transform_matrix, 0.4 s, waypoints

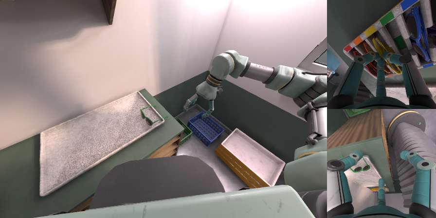R 452 -202 177, -10 33 -94, -96 20 17, 96, tips 0 -56 147, 48 28 147, -49 29 147. L 124 799 84, -8 -9 -99, 68 72 -12, 1, tips 0 10 146, 5 -5 145, -6 -5 145. Base. Camera 102 -6 598, 65 -7 -75, -10 -99 0
right matrix: -0.244 -0.965 -0.100 0.452 -0.923 0.200 0.328 -0.202 -0.297 0.172 -0.939 0.177; gripper: 0.096; thumb: 0.000 -0.056 0.147; index: 0.048 0.028 0.147; middle: -0.049 0.029 0.147
left matrix: -0.728 0.681 -0.075 0.124 0.685 0.723 -0.088 0.799 -0.006 -0.116 -0.993 0.084; gripper: 0.001; thumb: 0.000 0.010 0.146; index: 0.005 -0.005 0.145; middle: -0.006 -0.005 0.145
base: 0.000 0.000 0.000

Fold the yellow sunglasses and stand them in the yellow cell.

right matrix: -0.244 -0.965 -0.100 0.451 -0.923 0.199 0.328 -0.202 -0.297 0.173 -0.939 0.177; gripper: 0.097
left matrix: -0.728 0.681 -0.073 0.124 0.685 0.723 -0.087 0.799 -0.007 -0.114 -0.993 0.072; gripper: 0.008; thumb: 0.000 0.014 0.146; index: 0.009 -0.007 0.145; middle: -0.010 -0.008 0.145
